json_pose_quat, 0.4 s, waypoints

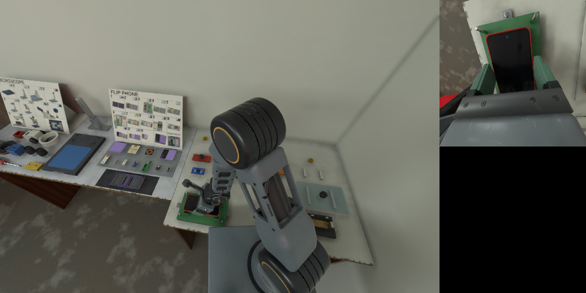R 295 236 874, 9 44 -89, 98 -21 0, 72. Base. Camera 17 164 1583, 64 -2 -77, -4 -100 0
{"arm": {"position": [0.295, 0.236, 0.874], "rotation": [0.146, -0.758, -0.610, -0.178], "gripper": 0.072}, "base": [0.000, 0.000, 0.000]}

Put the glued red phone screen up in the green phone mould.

{"arm": {"position": [0.294, 0.235, 0.864], "gripper": 0.061}}
